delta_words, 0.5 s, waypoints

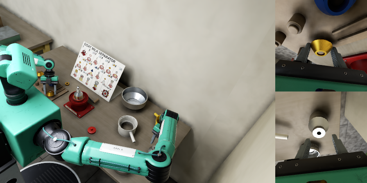R 274 1063 715, -16 96 -22, 80 -1 -60, 58. L -456 1143 1129, 5 90 -42, 99 0 13, 56. Base. Camera 1171, 10 67 73, 99 -15 0

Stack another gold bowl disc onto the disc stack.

R right 0 tipaway 0 L right 39 up 99 near 13 close 3 B500500500
